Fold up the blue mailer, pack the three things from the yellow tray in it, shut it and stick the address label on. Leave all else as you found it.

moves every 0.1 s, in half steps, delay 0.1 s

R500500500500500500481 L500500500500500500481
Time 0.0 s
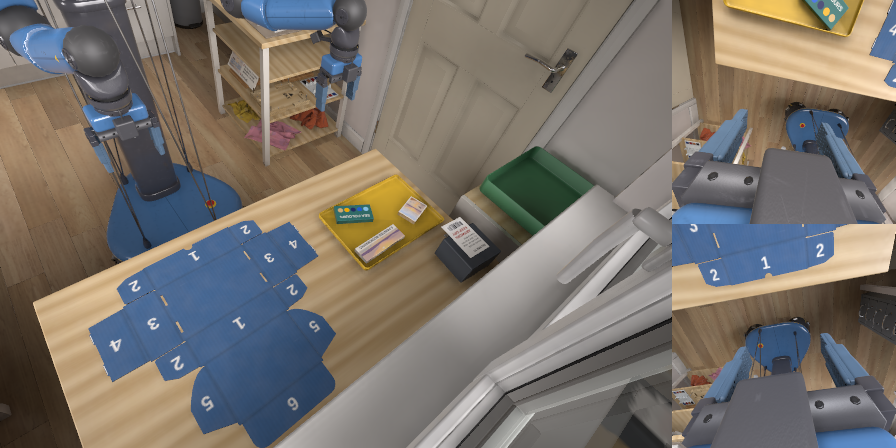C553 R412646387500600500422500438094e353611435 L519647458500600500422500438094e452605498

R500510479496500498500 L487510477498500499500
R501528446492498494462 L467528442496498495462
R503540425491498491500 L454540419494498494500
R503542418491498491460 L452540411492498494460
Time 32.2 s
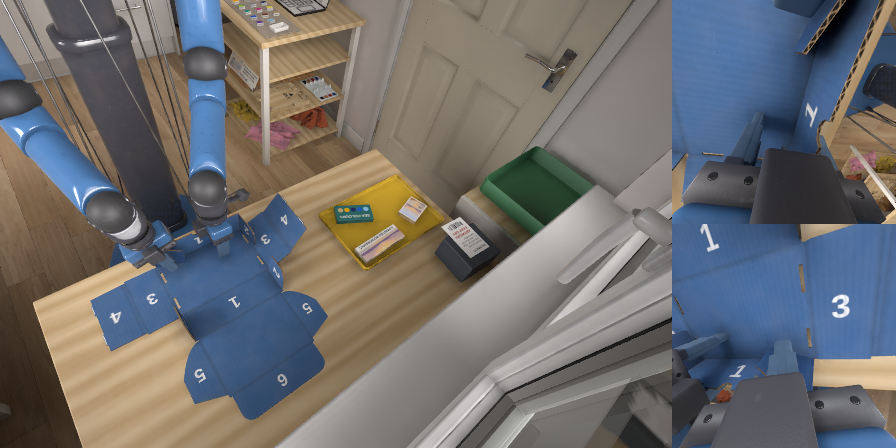C553 R429700353526596508423526442000e354629401 L450707376497600505440494580052e439626448

R486434467499500506500
R471426478496500512500
R459434474495500513500
R444470452496500516500
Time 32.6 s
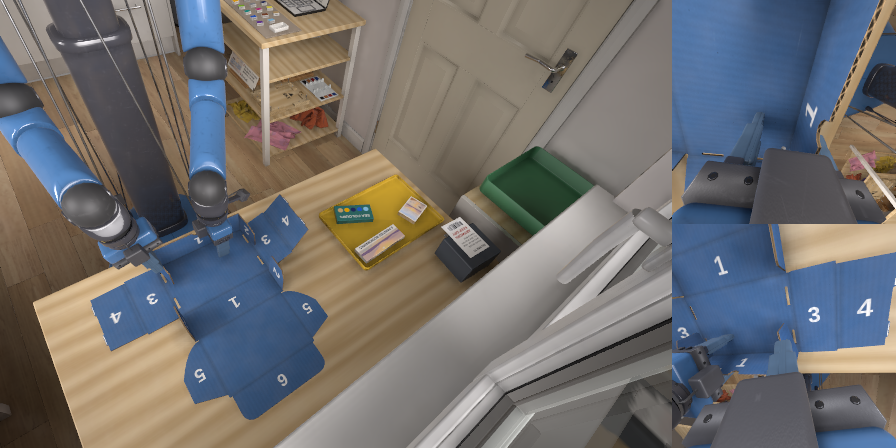C553 R424685346521598506422520441000e356628398 L450707376496600505440494580052e439626448

R432506432495500518500
R427524423496498516500
R429528424496498516500
R430540431496500516500
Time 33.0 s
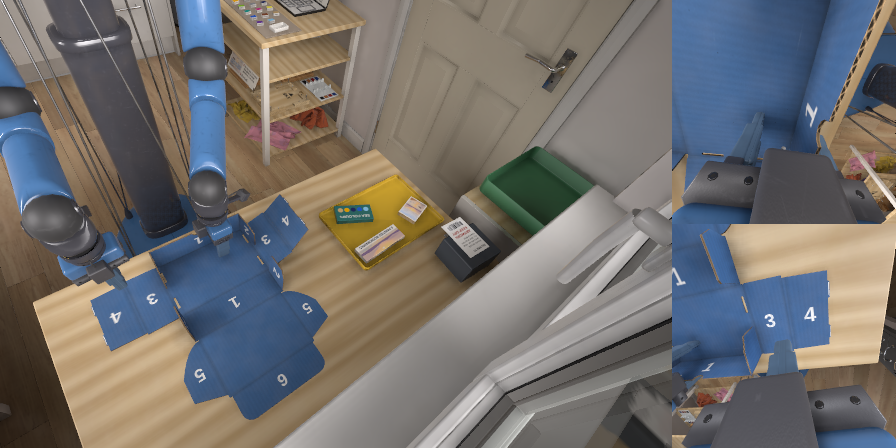C553 R409686332509600503420509440000e356628395 L450707376496600505440494580052e439626448

R432554441495500513500
R439572457497500510500
R451580472496500507500
R473568486
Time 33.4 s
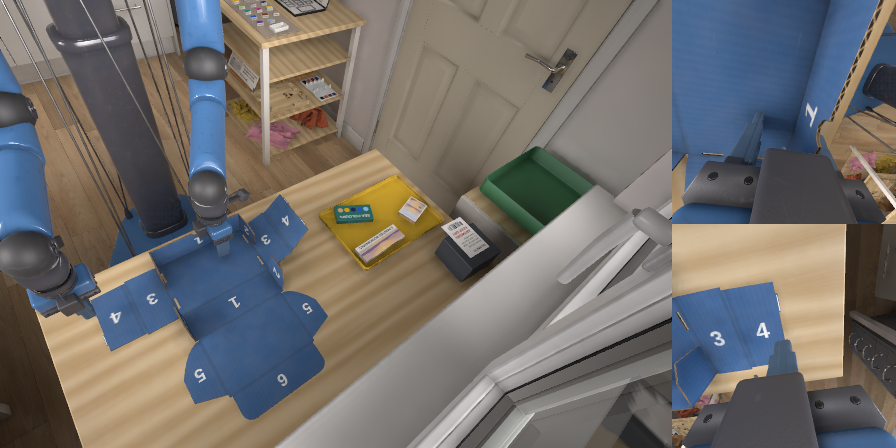C553 R393701321501600500420501440000e357627390 L450707376496600505440494580052e439626448

R494548494
R502530496
R504518497
R507510499
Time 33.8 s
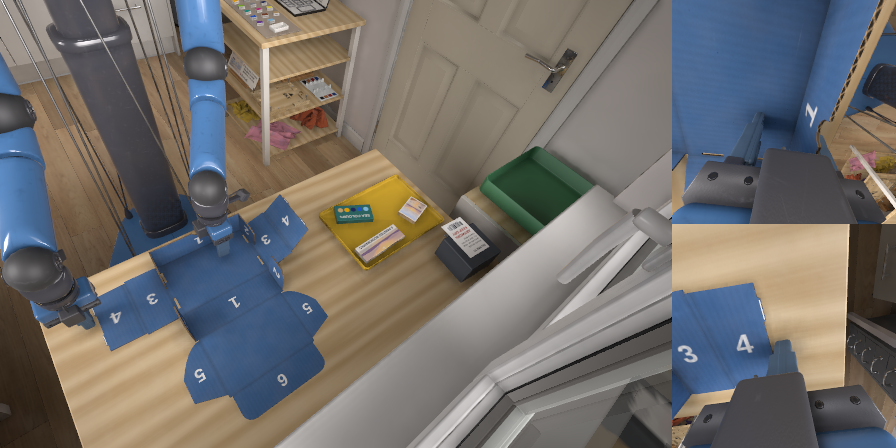C553 R392708320500600500420500440000e357627389 L450707376496600505440494580052e439626448

R510504503
R512504507
R513500505
R513486505
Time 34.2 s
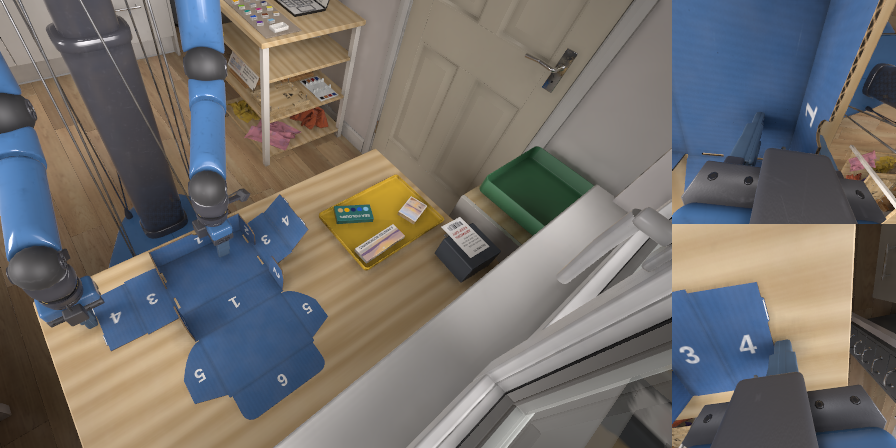C553 R393708321500600499420499440000e357627389 L450707376496600505440494580052e439626448

R512468507503500499500
R516462508
R519464510
R524466515
